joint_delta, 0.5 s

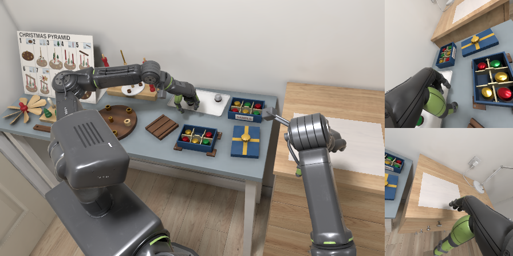R joints 115 58 -74 100 -95 97 -139, 475 -290 227, 0 0 -100, 100 0 0, 96, tips 15 -12 123, 21 106 124, 4 106 125, -13 107 122, -28 104 102. L joints 122 59 -113 107 98 -53 15, 503 223 76, 2 -2 -100, -85 52 -2, 22, tips 15 -21 124, 15 -73 126, 6 -43 74, -10 -41 66, -21 -39 59. Torso joints 233. Base. Camera -12 -449 848, 42 55 -72, 71 -69 -11

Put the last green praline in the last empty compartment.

R500500500499500501500500 L510491459405414480640501t500499500i499500500m500500500r500500500l500500500 B500500500
